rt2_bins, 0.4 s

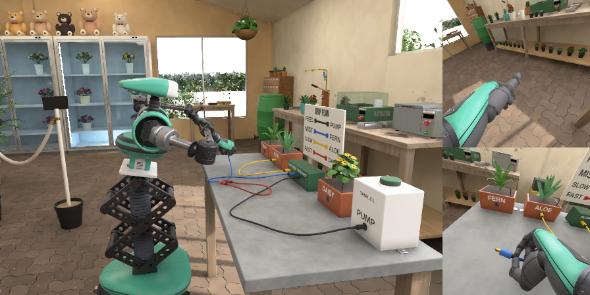R 487 -4 904, 15 41 -90, 97 -26 4, 0, tips 18 36 107, 19 53 108, 6 45 63, -10 41 57, -22 41 51. L 437 456 968, 31 -21 -93, -56 -83 0, 0, tips 65 -96 80, 22 -56 84, 5 -57 88, -12 -53 84, -29 -50 73. Base. Camera 91 -1709 1324, 20 96 -21, 98 -21 -2

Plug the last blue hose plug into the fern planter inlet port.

0 127 128 129 128 128 128 255 128 128 128 128 128 128 128 128 128 128 130 127 128 129 127 128 128 128 128 128 128 255 128 128 128 128 128 128 128 128 128 128 128 128 128 128 128 128 128 128
